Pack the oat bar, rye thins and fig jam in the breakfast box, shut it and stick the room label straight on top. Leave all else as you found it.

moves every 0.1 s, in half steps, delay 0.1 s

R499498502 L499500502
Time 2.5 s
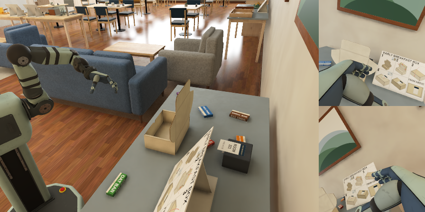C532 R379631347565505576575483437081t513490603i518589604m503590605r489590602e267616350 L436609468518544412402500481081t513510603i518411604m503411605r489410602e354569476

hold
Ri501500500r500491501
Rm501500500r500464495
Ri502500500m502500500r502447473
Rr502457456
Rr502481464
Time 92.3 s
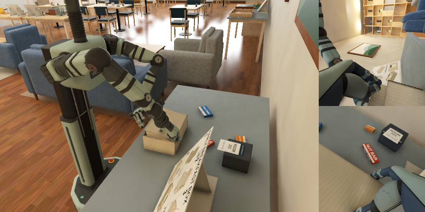C532 R507669462484586548588535466081t512493604i520586605m505587605r492534556e443567444 L475664476539556427534565568000t512465603i520460605m505458604r491465551e493616573

R503472492t500498500 L504482501511486524500t500505501i501492502m500495501r500501504e508480510
R503464492t502495500 L504478501514482533500t500506501i501492501m500494501r500501504e511470512
R502466494t502496500 L505474503517478540500i501492501e513460509
R501476496t501497500 L506472502519476544500i501493501e515444503
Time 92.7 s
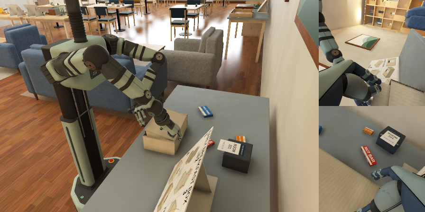C532 R508663460485586548588534466081t512491604i520588605m505590605r492534556e441562444 L476661476534569436512564576003t512470604i520456606m505453605r491466555e496610575

R499488497 L509472501519478544500t501500500i501494500e514436507
L513474502517478540500i500494500
L526478505514482533500i500495500
L538488508509488523500i501496500
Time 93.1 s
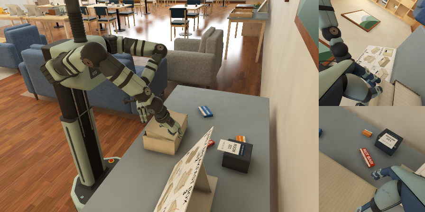C532 R508661459485586548588534466081t512489603i520588605m505590605r492534556e441562444 L477657477521584450483554583005t513471604i520454607m505452605r491466555e498600576

L540506512506492513500t500499501i501496500
L537522513i501496500
L527536510t500499500i501496500
L513542509i501496500
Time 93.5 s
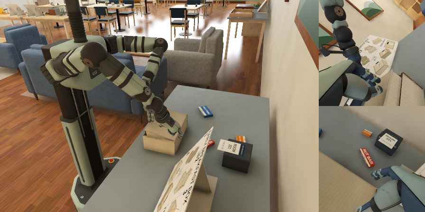C532 R508661459485586548588534466081t512489603i520588605m505590605r492534556e441562444 L486657479514588455472548583005t513470605i520453607m505452605r491466555e498594580

L504542505i501496500
L501538503i500496500
L498528503t499503501i500496500
L496518502t499504502i501496500
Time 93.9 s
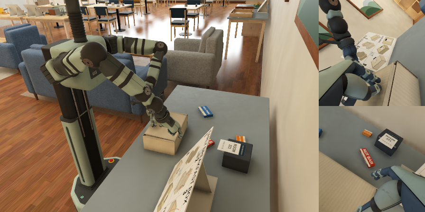C532 R508661459485586548588534466081t512489603i520588605m505590605r492534556e441562444 L488666480514588455472547583002t513467603i520453607m505452605r491466555e498600579

Lt499505502i501496500
L499504502t499506502i501496500
Lt499507502i501496500
Lt499508502i501496500
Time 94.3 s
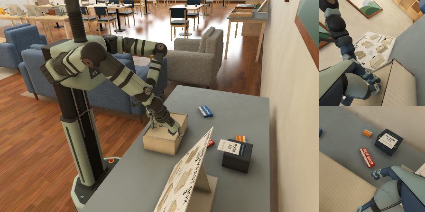C532 R508661460485586548588534466081t512489603i520588605m505590605r492534556e441562444 L488668480514588454472548583000t513466604i520453607m505452605r491466555e498601579

R498498499498500499500 L500502500t499509502i501496500
R492496490496496495500 L501492503t499509502i501496500
R485492478489492491500 L504480505t498510502i501496500e501490513
R472490460481486485500 L511462509503504495500i501496500
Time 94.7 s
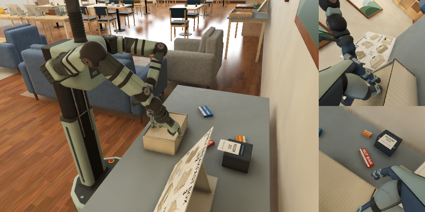C532 R507661458486588546589531467081t512489603i520588605m505590605r492534556e440561444 L488667480514588455472547584006t512471605i520453607m505452605r491466555e498601579

R458490448475480483500e471478479 L517450511507512486500t500500499i500496500
R444498436471474483500e468480476 L527454513512522474500t501495499i500496500
R435506431466472487500e472482481 L539466514518530466500i501496500
R435512435465472491500e480484487 L558478514519534460500i501496500
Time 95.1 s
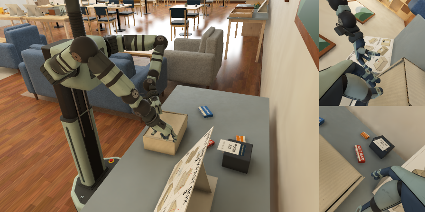C532 R498660445491596526596515478081t512489603i520588605m505590605r492534556e434556440 L494658483521589459488544589007t512472605i520453607m505452605r491466555e498591583

R439514443468474498500 L569486515520536458500i501496500
R454512458476480501500 L574490515521536457500i501496500
R473506472484488502500 L577490515521534457500i501496500
R484500487492494502500 L579490511521534457500i501496500
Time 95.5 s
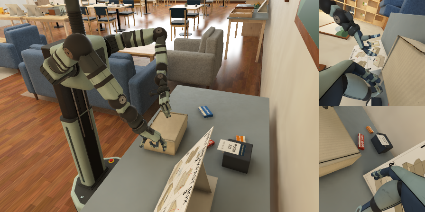C532 R486663433490599503599510493081t512489603i520588605m505590605r492534556e430552438 L512655486542584465529525593005t513470605i520453607m505452605r491466555e498578582

L577488510523534458500i501496500
L577488510524534456500i501496500
R499500502 L576490512523534455500i500496500
L572494511521532457500i500496500e495492471
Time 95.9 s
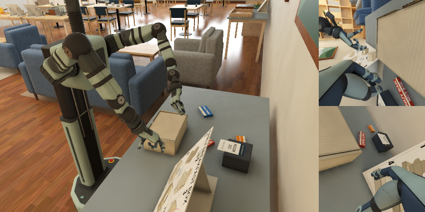C532 R485663432490599501599510494081t512489603i520588605m505590605r492534556e430552438 L528652488557575466553499585005t513470605i520453607m505452605r491466555e496572578

L564494511520528463500i501496500
L547496512517522471500i501496500
L529496507510514481500i501496500
L512496503504506491500i501496500
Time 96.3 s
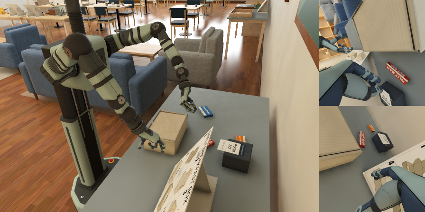C532 R486663432490599501599511494081t512489603i520588605m505590605r492534556e430552438 L541651490568564463564473572005t513470605i520453607m505452605r491466555e495570572

L502498504502502497500i501496500
L499498502i501496500
Li501496500
Li501496500 B500500499
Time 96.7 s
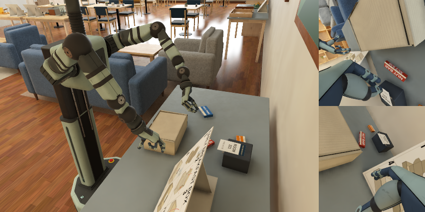C532 R486663432490599501599510494081t512489603i520588605m505590605r492534556e430552438 L542651490569563463565470570005t513470605i520453607m505452605r491466555e495570571

Li500496500 B502503490
Li500496500 B505507474
Li501496500 B508511457
Li501496500 B510514445
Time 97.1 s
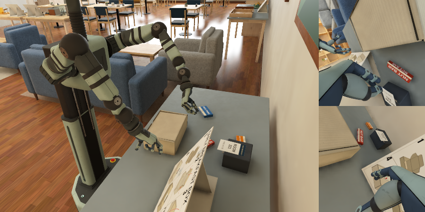C532 R482663428490599502599510488081t512489603i520588605m505590605r492534556e428552437 L541651483567562460568470567005t513470605i519453607m505452605r491466555e498570568

Li501496500 B511516438
Li501496500 B511516438
Li501496500 B510514445
Li501496500 B508511457
